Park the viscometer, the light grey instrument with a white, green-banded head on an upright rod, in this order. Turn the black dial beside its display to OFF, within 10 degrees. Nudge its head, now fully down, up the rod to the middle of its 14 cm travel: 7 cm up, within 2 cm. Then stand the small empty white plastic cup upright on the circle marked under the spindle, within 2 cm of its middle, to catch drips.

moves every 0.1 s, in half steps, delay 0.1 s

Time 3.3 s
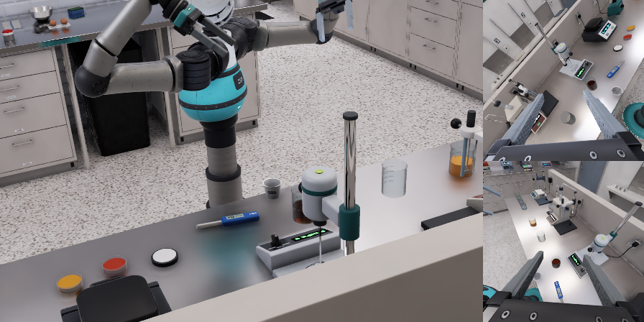C527 R485618640576563485479501402080e395630638 L559629701496556417415542532080e556651789

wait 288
R520510484508498504500
R544522468516496508500
R564532454524494512500
R572538446528494514500
R570548440528494512500
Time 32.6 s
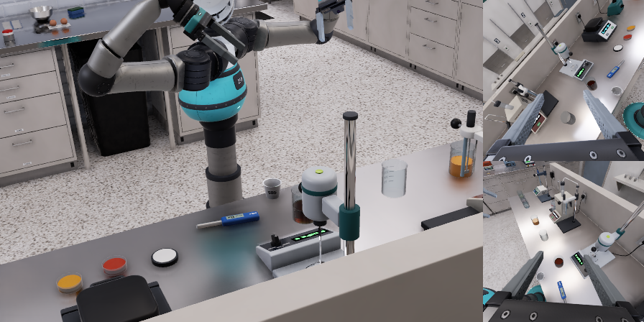C527 R494623633572570496482513402080e403627630 L559629701496556417415542532080e556651789

R562558438526496508500
R552566436524498502500
R544572436522500500500
R534578438522502496500
R526584440520504494500
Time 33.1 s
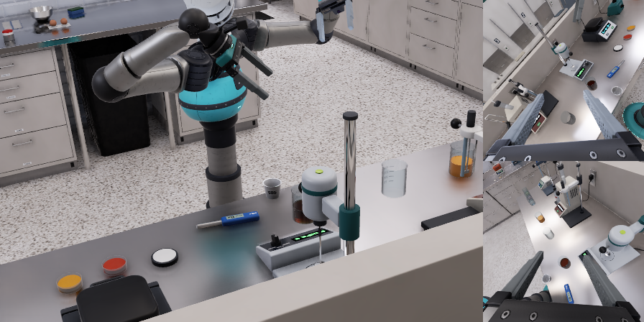C527 R508638618568572514484533407080e410629623 L559629701496556417415542532080e556651789

R516586444518506490500
R508590448516508488500
R500594452512510484500
R496596454510514482500
R492596460506518482500
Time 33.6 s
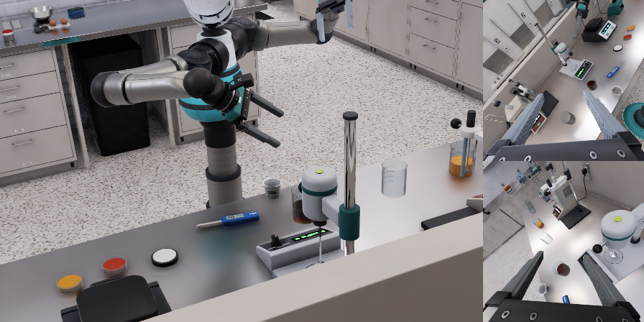C527 R511663604576562521483550415080e408633624 L559629701496556417415542532080e556651789

R488600464502522484500
R486600468496526484500
R486598472490530486500e476540522 Le500502500
R486590480484534490500
R488578488482534496500
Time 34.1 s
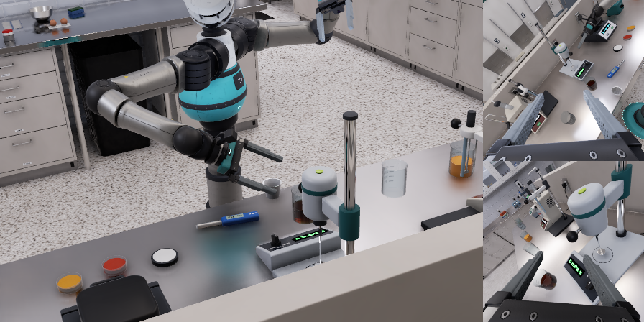C527 R508689594587549503474552419080e402641628 L559629701496556417415542532080e557651789

R488568492482534502500
R490560494484534504500
R494552500484532508500
R496546502484532512500
R498542504484532514500
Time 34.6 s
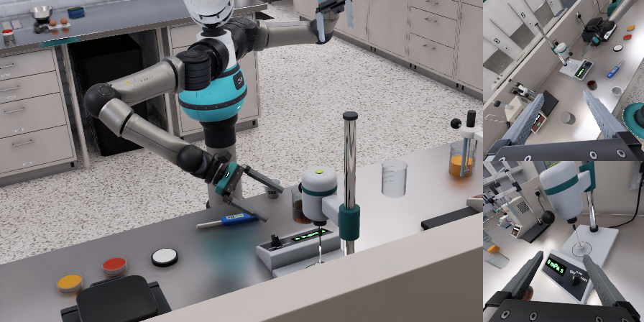C527 R505706593583547469449539423080e402641628 L559629701496556417415542532080e557651789

R496540504486534514500
R496536506490532518500
R498532510494532522500
R500528514496530524500
R500526516496530524500
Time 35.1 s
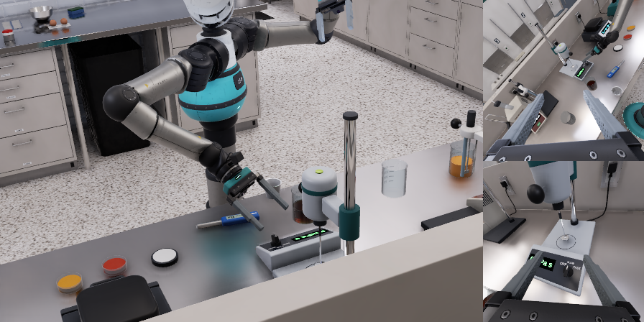C527 R504716595561554443424521438080e418640616 L559629701496556417415542532080e557651789

R500524514498530522500
R500522514498526522500
R498516510498520518500
R498510506498516512500
R500504502
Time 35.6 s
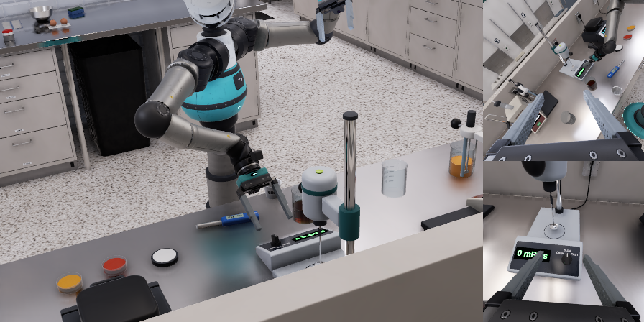C527 R504722599534563430409502458080e437649609 L559629701496556417415542532080e557651789

hold
hold
hold
hold
hold
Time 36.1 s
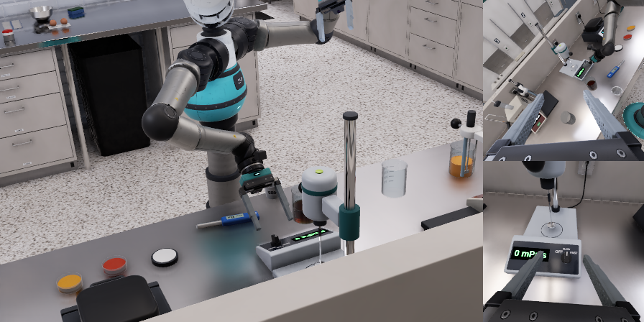C527 R504723599530563429408500461080e440650608 L559629701496556417415542532080e557651789

hold
hold
hold
hold
hold
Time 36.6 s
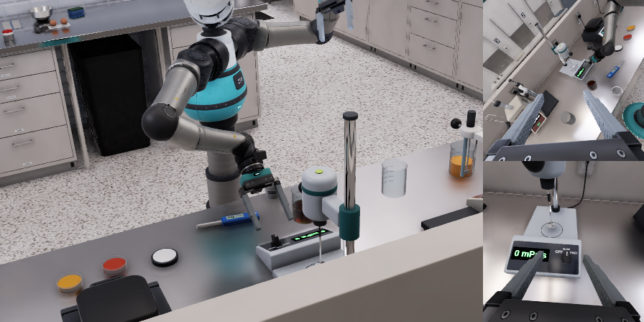C527 R504723599530563429408500461080e440650608 L559629701496556417415542532080e557651789

hold
hold
hold
hold
hold
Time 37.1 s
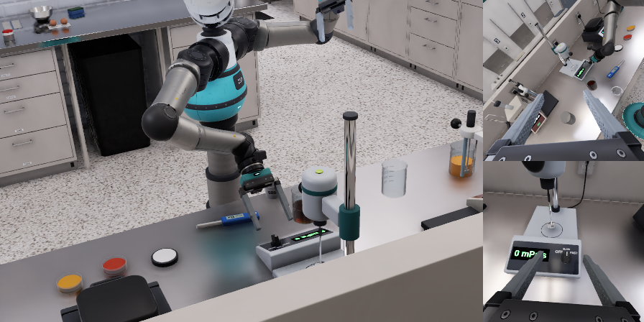C527 R504723599530563429408500461080e440650608 L559629701496556417415542532080e557651789

hold
hold
hold
hold
hold
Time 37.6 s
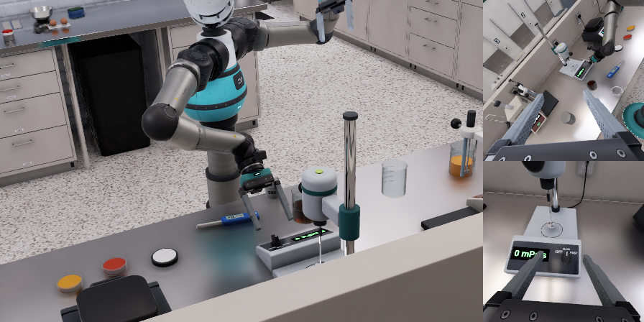C527 R504723599530563429408500461080e440650608 L559629701496556417415542532080e557651789

hold
hold
hold
hold
hold
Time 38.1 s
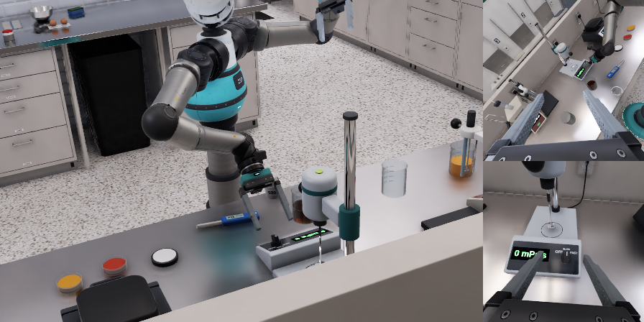C527 R504723599530563429408500461080e440650608 L559629701496556417415542532080e557651789

hold
hold
R496512492500500502460
R496524482500500506460
R498528480500498504460
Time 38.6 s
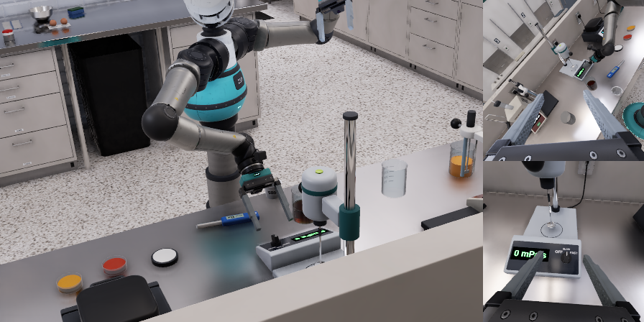C527 R504724599530563429408500461077e440650608 L559629701496556417415542532080e557651789

R502524484500498502462
R502522488
R504518490
R504512494
hold
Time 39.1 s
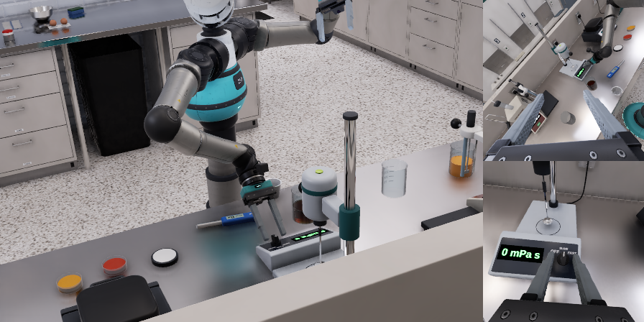C527 R504730595529564429408497460032e441652608 L559629701496556417415542532080e557651789

hold
R500498500500500500470
hold
hold
hold
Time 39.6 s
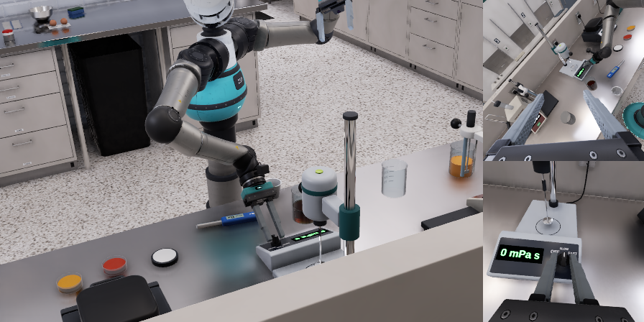C527 R504731594529564429408497460020e442652608 L559629701496556417415542532080e557651789

hold
R502500500
hold
hold
hold
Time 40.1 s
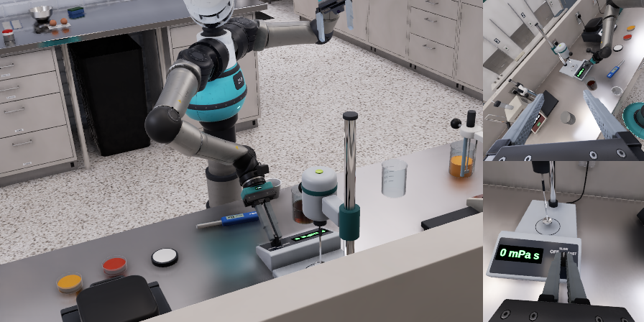C527 R504731594529564429408497460010e442652608 L559629701496556417415542532080e557651789

hold
hold
hold
hold
hold
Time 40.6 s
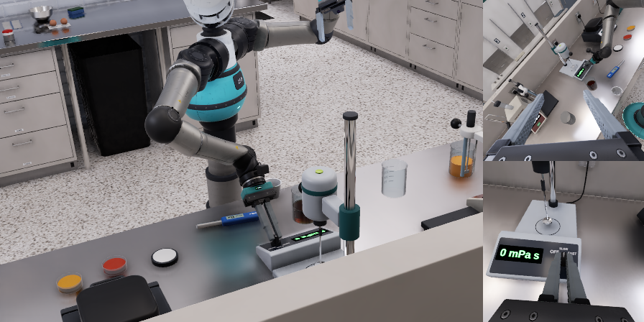C527 R504731594529564429408497460010e442652608 L559629701496556417415542532080e557651789

hold
hold
R502500500500490504500
R502500500498478508500
R502500500496470510500
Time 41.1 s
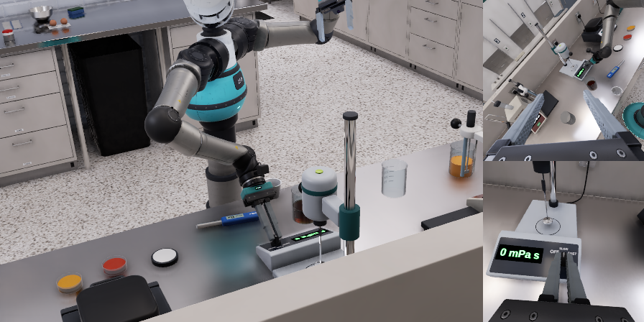C527 R504731594531564430410496456010e439651608 L559629701496556417415542532080e557651789

R502500500496466512500
R502500500496464512500
R502498500496464512500
R502498500496466512500
R500498498496466512500
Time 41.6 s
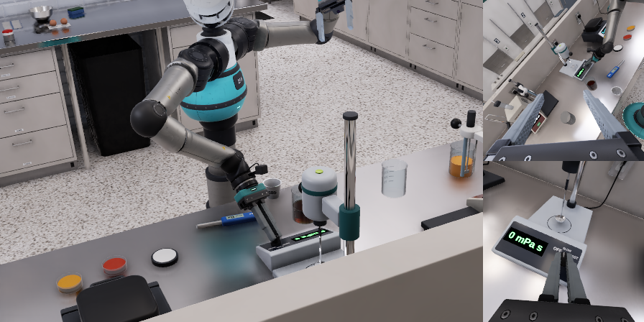C527 R504731595544566439427486433010e432647610 L559629701496556417415542532080e557651789

R500498498496466512500
R500498498496466512500
R500498498496466512500e468490514 Le500500498
R500498498496468510500
R500498498496474508500
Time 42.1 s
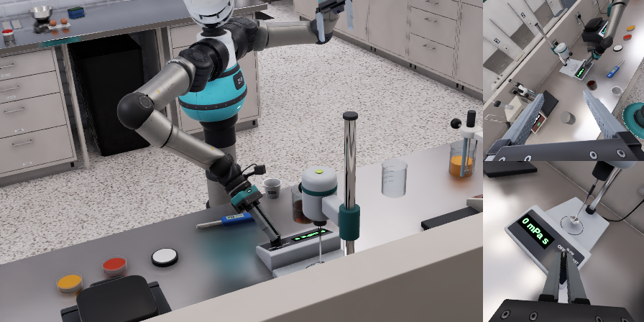C527 R505731595555569453455477414010e424643613 L559629701496556417415542532080e557651789

R500498498496480506500
R500498496498488504500
hold
hold
hold
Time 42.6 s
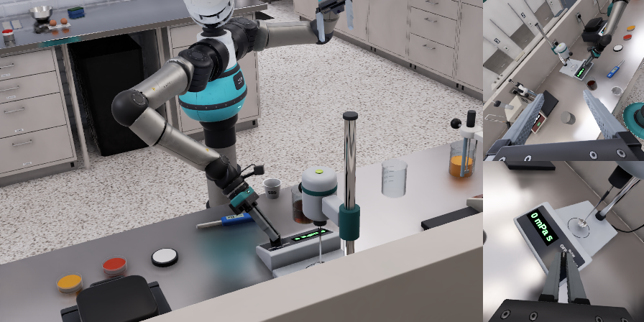C527 R505731595558571460470474408009e422642614 L559629701496556417415542532080e557651789

R500500500500500500500
hold
hold
hold
R500500500500500500520
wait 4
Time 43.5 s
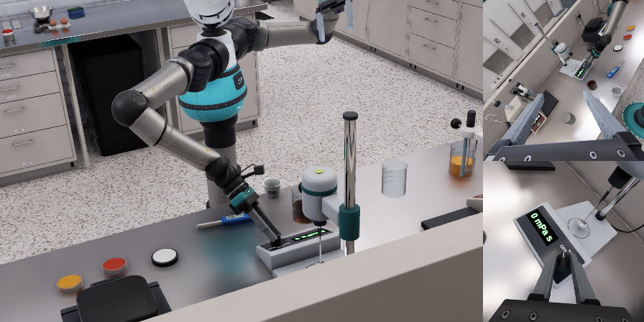C527 R505731595558571460470474408029e422642614 L559629701496556417415542532080e557651789

hold
R498492502
R492470508
R492450510500502496479
R508442504502510490500
R526446494506518482500
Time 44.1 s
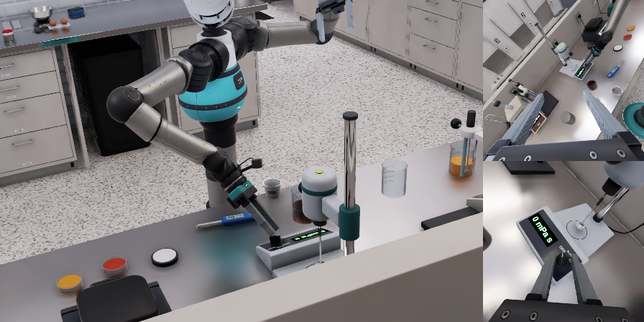C527 R504725597558571460469474409026e418640616 L559629701496556417415542532080e557651789

R540454484506522478500
R544460478506522476500
R546464478506522476500
R544466478506522476500
R542466478506522476500
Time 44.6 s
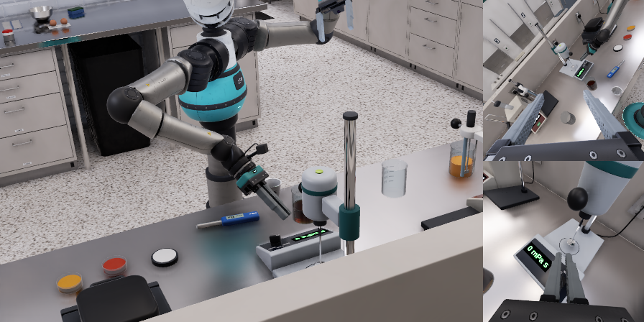C527 R513713592563561452448486416007e419641615 L559629701496556417415542532080e557651789

R538466480506520480500
R532466482504516484500
R524466484502510490500
R516466488
R510472492500502498500
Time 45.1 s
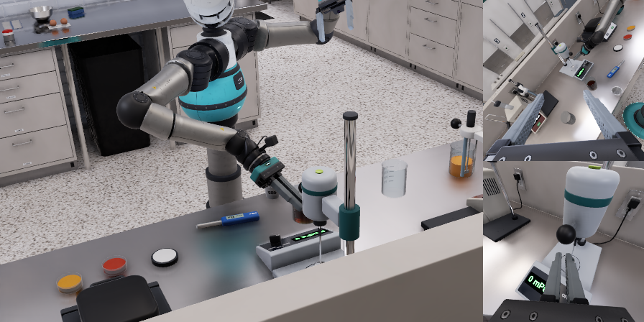C527 R523704587563553444434499425007e425643612 L559629701496556417415542532080e557651789

R506486496
hold
R500500500
hold
R500498500 L500498500
R500488500e496492502 L500488500e500488500
